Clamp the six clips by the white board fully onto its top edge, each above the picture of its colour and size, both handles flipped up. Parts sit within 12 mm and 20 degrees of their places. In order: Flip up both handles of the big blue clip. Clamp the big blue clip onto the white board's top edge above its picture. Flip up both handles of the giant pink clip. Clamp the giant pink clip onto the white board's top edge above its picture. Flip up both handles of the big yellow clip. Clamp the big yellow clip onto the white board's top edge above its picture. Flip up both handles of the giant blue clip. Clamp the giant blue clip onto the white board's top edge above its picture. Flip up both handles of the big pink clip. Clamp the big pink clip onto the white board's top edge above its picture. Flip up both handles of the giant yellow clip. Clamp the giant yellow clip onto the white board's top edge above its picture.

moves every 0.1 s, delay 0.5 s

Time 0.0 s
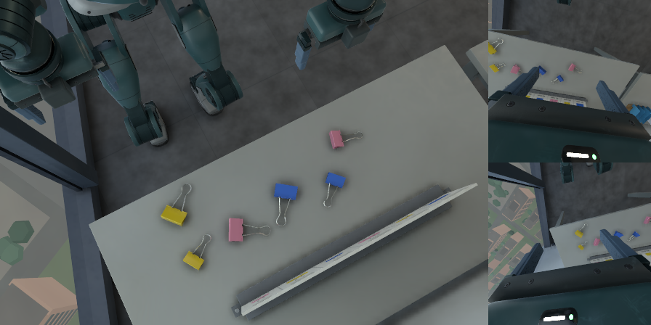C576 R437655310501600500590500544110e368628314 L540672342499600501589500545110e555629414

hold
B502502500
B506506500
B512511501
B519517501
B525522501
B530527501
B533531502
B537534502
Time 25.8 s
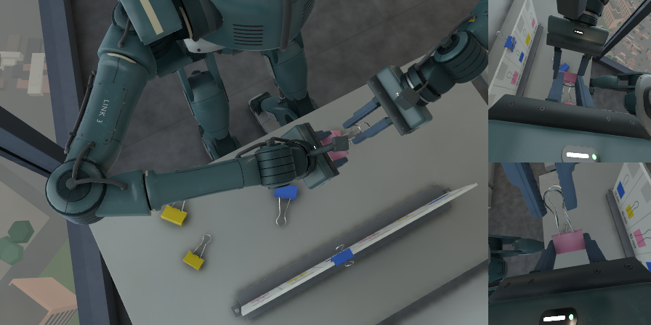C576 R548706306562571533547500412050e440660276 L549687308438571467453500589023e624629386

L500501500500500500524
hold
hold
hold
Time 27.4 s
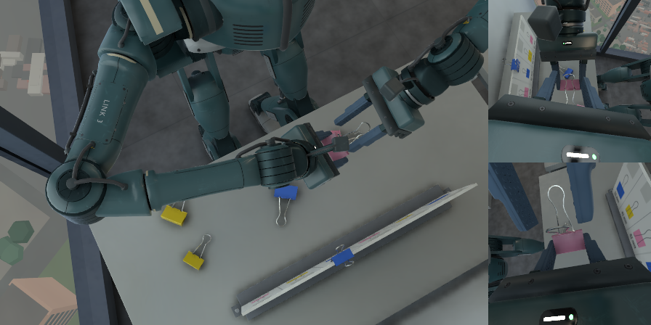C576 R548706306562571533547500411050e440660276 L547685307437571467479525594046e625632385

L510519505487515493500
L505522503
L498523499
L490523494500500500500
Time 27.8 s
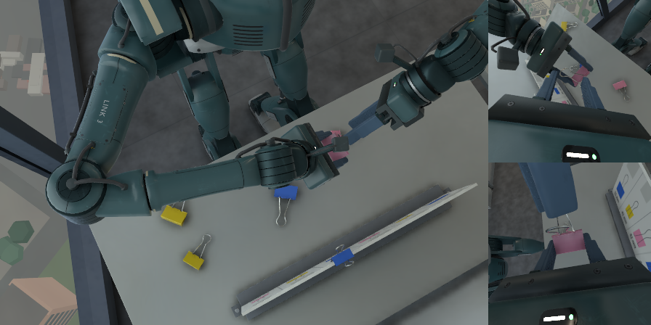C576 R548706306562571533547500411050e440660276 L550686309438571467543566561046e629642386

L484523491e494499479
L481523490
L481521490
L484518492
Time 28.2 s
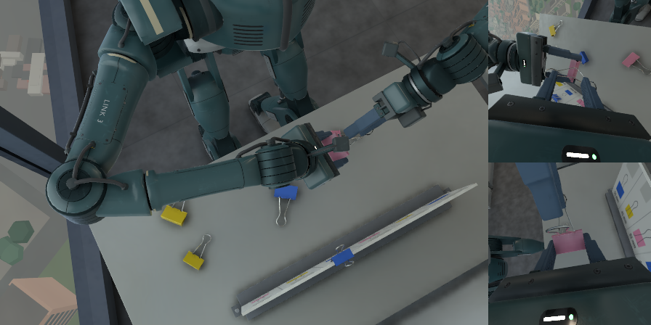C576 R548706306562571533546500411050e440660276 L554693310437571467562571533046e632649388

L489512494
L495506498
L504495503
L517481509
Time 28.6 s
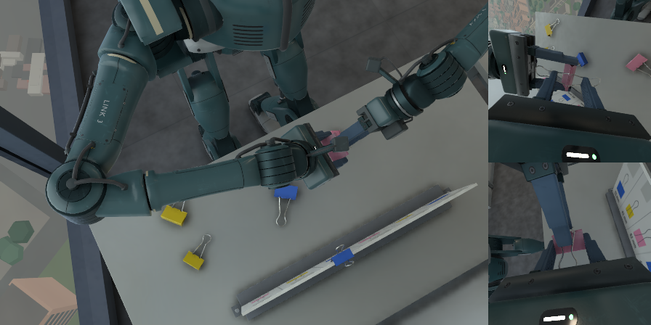C576 R548706306562571533547500412050e440660276 L548703307437571467563571533046e631650381

L524472512
L524472513
R500500500503504502500 L519479510500500500508
R500500500509510505500 L512486506
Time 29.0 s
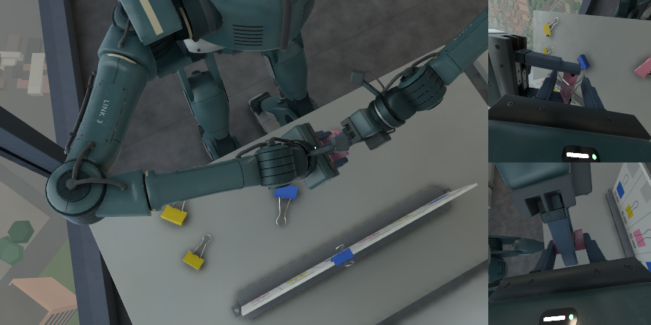C576 R548706306562571533547500411050e440660276 L543708305437571467562571533046e628650375

R500500500517519509500 L505494503500500500510
R500501499526529514500 L502498501
R500500500532537518500 L500500500500500500506
R500500500535541520500
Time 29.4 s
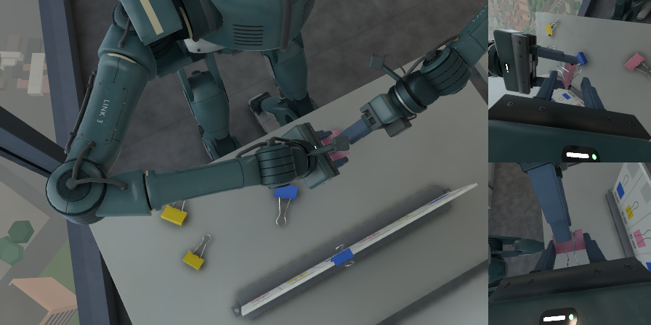C576 R548706306562571533547500412050e440660276 L551699309437571467562571533046e632650385

R500500500536542520500e503481503 L500500500500500500505
R500500500537543520500
R500499500538543521500 L500500500500500500506
R499500500538543521500
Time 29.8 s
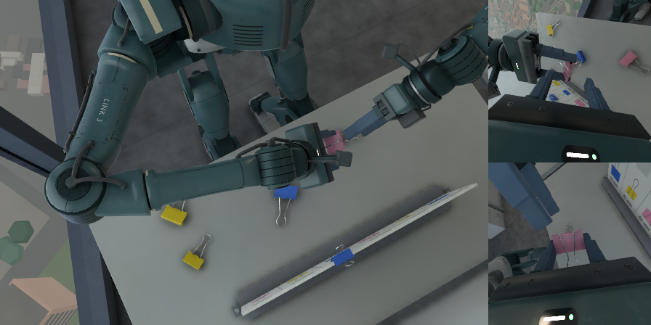C576 R548706306562571533521526406050e440658276 L555695311437571467562571533060e633651389

R500500500537543521500 L500500500500500500505
R500500500537542520500
R500500500537543521500
R500500500537543521500
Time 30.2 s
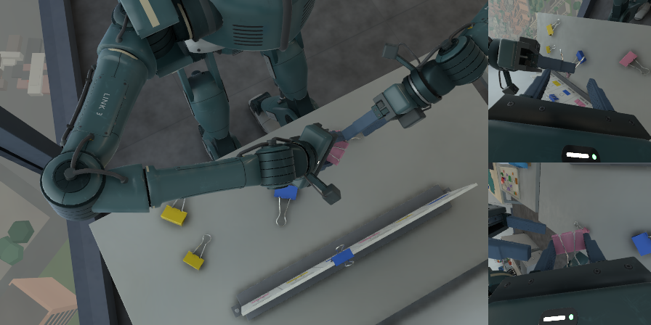C576 R548706306563571533458566438050e441651277 L555695311437571467562571533071e633651389

R500500500537542520500 L495505497500500500495e498496494
R500500500536541519500 L487515492e495496483
R500500499527531515500 L484518490
R500500500513515508500 L489513493
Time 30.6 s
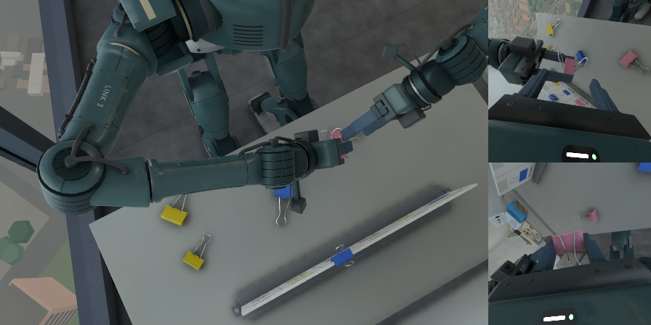C576 R548706306563571533423561515050e443644279 L555695311437571467562571533082e633651389

R500500500504504502500 L495506497500500500470
L498502499
hold
hold
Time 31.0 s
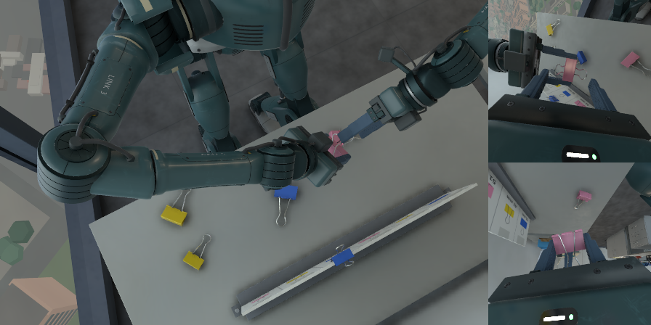C576 R548706306563571533442514581050e446636282 L552698309437570467562571533077e632650386

hold
hold
hold
hold
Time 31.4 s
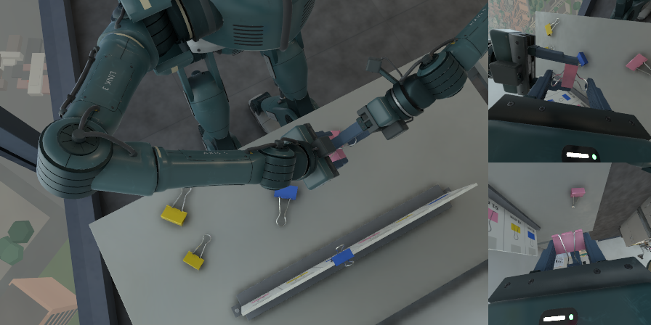C576 R548706306562571533454500589050e446634283 L549701308437571467562571533059e631650382

R500499500500500500519 L500501500500500500490
hold
L500501500501500499490
L500500500501500499490
R500501500 L500499500500500500490
L500499500499500500490
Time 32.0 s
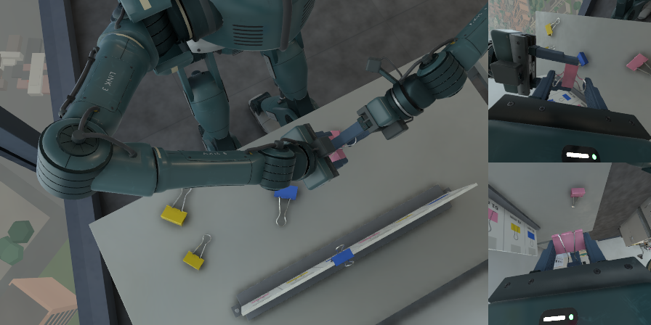C576 R548706306562571533453500588050e446634283 L549701308437570467562571533054e631650382

R495495498 L504495502500500500490
R486485493 L510488506500500500490
R479481489499499501497 L514483505502498500490
R476486487496498502500 L514484500506494499490
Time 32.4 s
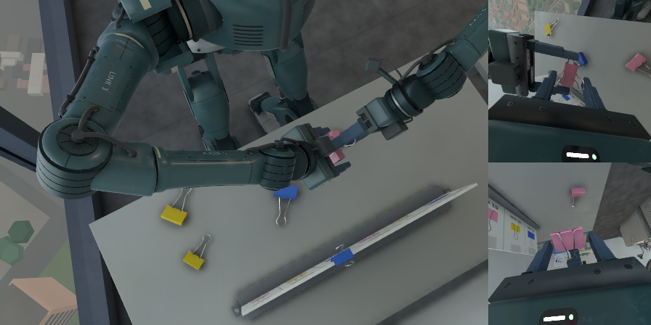C576 R548706306563571533453500588069e446634283 L549702308438571467563570533049e631650382

R468497481493496505500 L514488488513487498490
R455507473489494509500e465513506 L513490475521478496490
R445514466486492511496e459529504 L513492464525471494500
R442519463485491512500e460535504 L511495460525468492500e465462459
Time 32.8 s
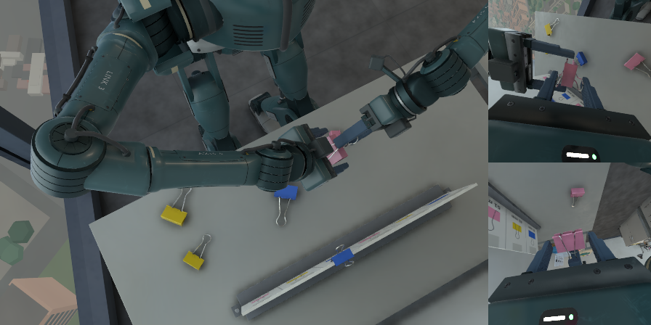C576 R546703304562571533453500589069e443634283 L551699309438571467563571533045e632650384

R443522462485491513500e468530506 L511499460522466492500e461467459
R445524462486491514500e474525507 L511501460520465491500e458473459
R445526462487490514497 L511503460518464491500e455480459
R447528461487489514500e481520507 L511505459515463490500
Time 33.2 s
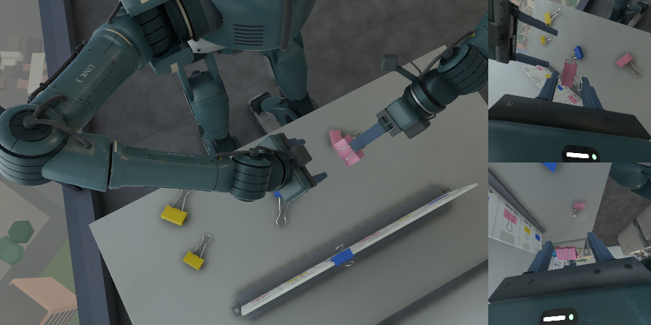C576 R532701297556578529449505586066e430635287 L557694304445578470556561556042e629643382

R448530461487489514500 L513508460512462489500
R450533461488490515500 L514511462510463488500
R454537461489490515500e496515500 L513512469508467488500e462515466
R459541461489489515500e502515495 L510511479505475491500e475517476
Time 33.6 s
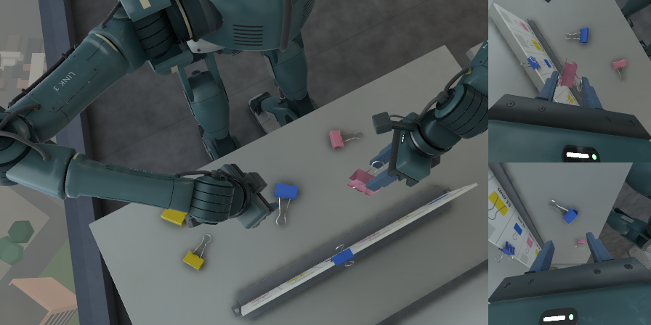C576 R508709281537591517437511577062e415647290 L562693288468592479525530592042e613630365

R470538467491490514500e507513492 L507508489502485495500
R485529477493493511500e511510490
R496518487496496506500 L501501499499499499500
R499509495498498503500 L500500500
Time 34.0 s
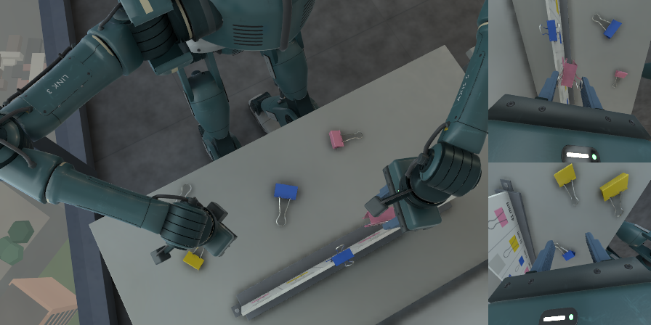C576 R486722265517599505424510564059e409655292 L567696271492599488476510597042e593627348

L500499500500500500500
R500500500
hold
R500505499 L499502500
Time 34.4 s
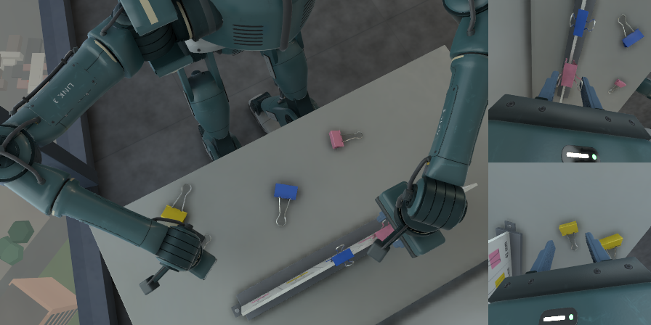C576 R473736252497600494415501553059e411660290 L570699265504600493454508588042e586632341

R499515499500499500500 L498504500
R498523500 L497507500
R499525500 L498511500
R500520500 L500516500
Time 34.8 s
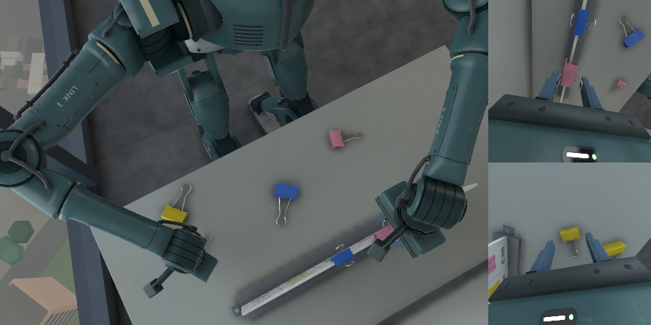C576 R473739251495600492414499551059e412661289 L570699265504600492454509588042e586632341

R500513500 L501520499e507513496
R500507500 L501520499e508515496
L501518499
L501512499
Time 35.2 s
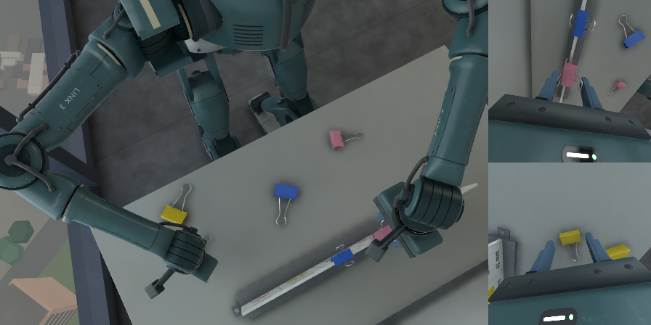C576 R472744251495600492414499551059e413662288 L569701265504600492454509588042e586633341

hold
R500501500500500500460 L500504500500500500524
R500501499500500500460
R499500500500500500460
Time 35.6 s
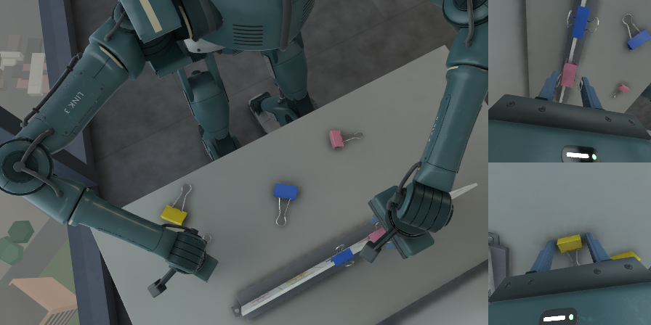C576 R472750251495600492414499551059e415664287 L569708265504600492454509588042e588637339

R499500501500500500460
R500500501500500500490
R500500500500500500490
R501495504501501499490 L500496500
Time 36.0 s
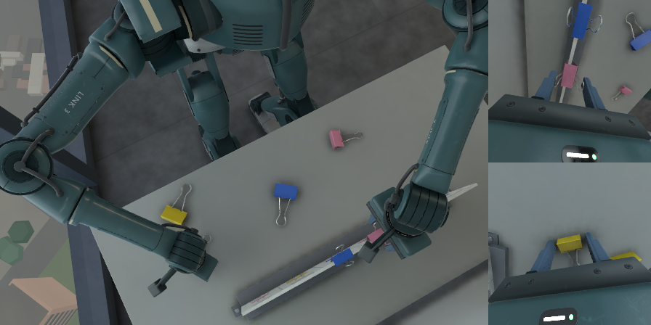C576 R473750251495600492414500551054e415664287 L569711265504600492454509588056e588639339

R503485511502502497500 L500488500
R512472521504505493500 L498482505500500502500
R527462533507508488500e489491509 L496481511499500505500
R540458540510510486500 L495480523496501510500
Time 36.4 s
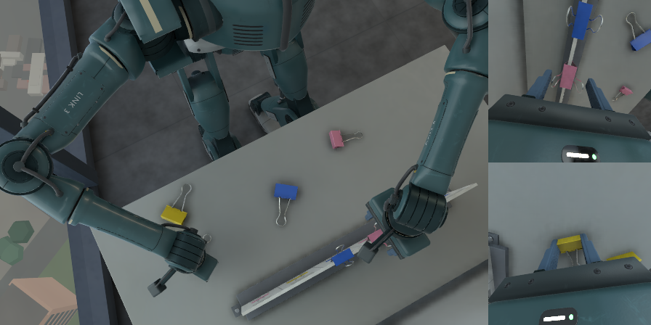C576 R472750251495600492414500551040e414664287 L569712265504600492454509588066e588639339

R548461542511511486500 L495476536494501516500
R553464542512511486500 L495473546492501520491
R556467540512510486500e516490490 L495474550492501521500
R556470538513510486500e518490489 L495478552492501522481
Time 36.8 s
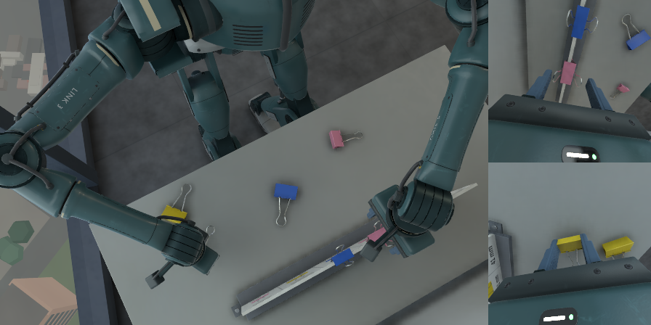C576 R476742257502600496417504555040e411663289 L568706266502600492454508588066e589637340

R558471538513510486500e523491487 L496481554492501522500e545510564
R560472538514510487500e528493485 L495484555492501522489
R561473538514510487500e531493485 L492488555492501522500
R561476537515510487500e534496485 L489496544494501519495
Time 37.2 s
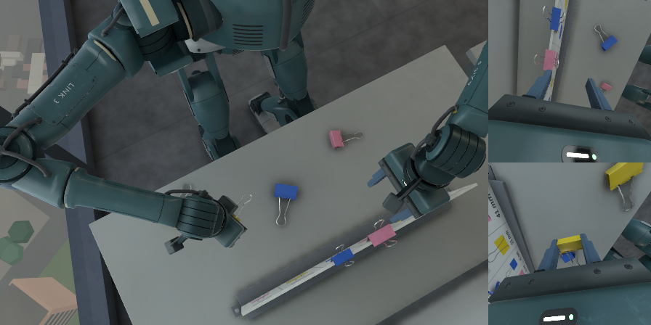C576 R496726274523597509428511568040e412660289 L566696282480596482453507588061e605629355

R562478537515509487500e540495486 L487504526495501515500
R553484530514508489500e535499488 L489506509497501509500
R538492520510506492500 L494505502
R522498512506503495500
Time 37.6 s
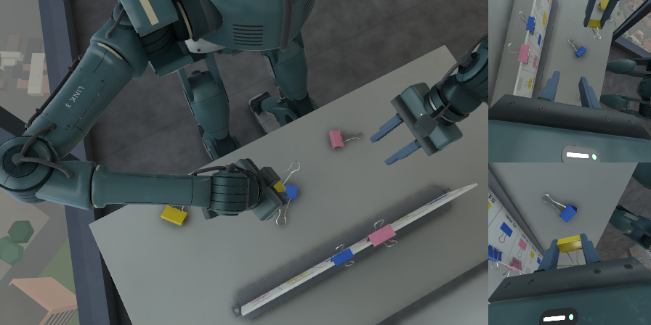C576 R521714290543588521441510580040e421656284 L564688304452583471453503588038e624632382

R510500505503501497500
hold
hold
hold
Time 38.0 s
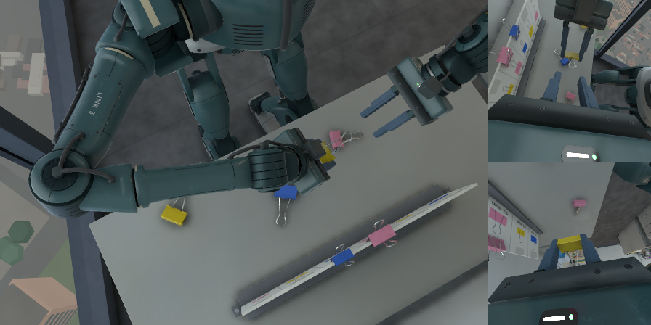C576 R544706304559574532452501588040e436654278 L560689313438571467453500588033e632642396

hold
L492508496
L484514492
L484514492
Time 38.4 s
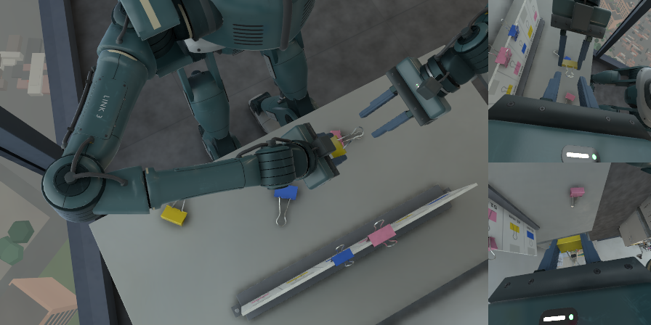C576 R548706306563570533453500588040e440655277 L560689313438571467453500588033e632642396

L490508495
L496503498
hold
hold
L500500500500500500484
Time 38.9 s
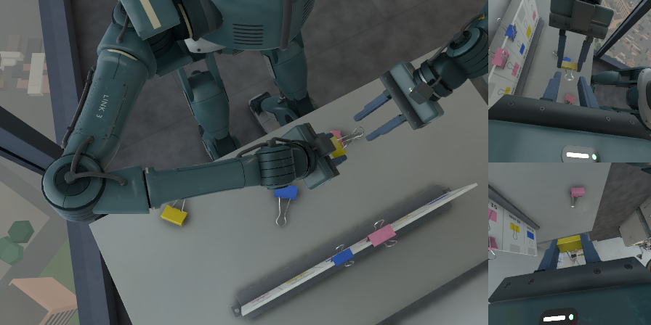C576 R548706306563571533453500588040e440655277 L557692312438571467453500588033e631642392

hold
hold
hold
hold
